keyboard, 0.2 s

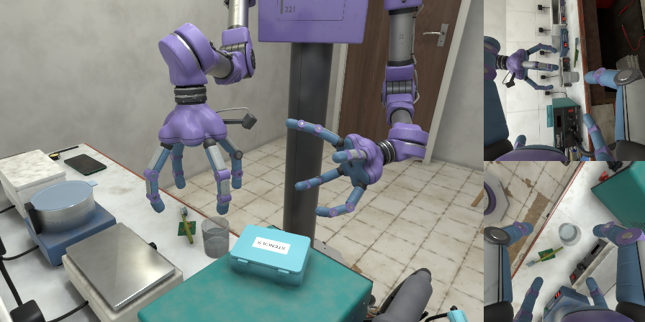R -93 343 572, 3 99 -16, -81 -7 -59, 156, tips 0 -91 179, 85 0 179, 0 85 179, -84 0 179. L 146 360 651, -93 17 -32, -12 68 72, 186, tips 0 65 176, 140 0 160, 0 -140 160, -74 0 179. Camera 1231, -1 43 90, 100 2 0

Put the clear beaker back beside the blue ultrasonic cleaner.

R> d5 s4 k4 q7 x17 thumb 0 5 0 index -8 0 0 middle 0 -8 0 ring 8 0 0 L> x1
